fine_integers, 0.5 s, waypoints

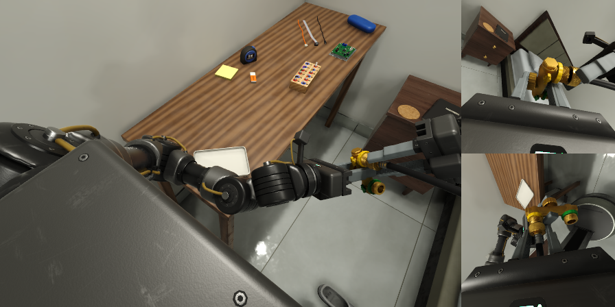R 479 -18 262, -23 65 -72, 13 -71 -69, 30. L 500 -1 202, 80 -59 -13, -38 -66 64, 36. Camera 108 44 644, 46 37 -81, 62 -78 0
47881,-1817,26237,-23697,-2650,2218,3012,50009,-92,20238,18926,681,13036,3567

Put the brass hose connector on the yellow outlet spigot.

48100,-1396,25911,-23630,-2504,2239,0,50005,-41,20281,18903,695,13038,0
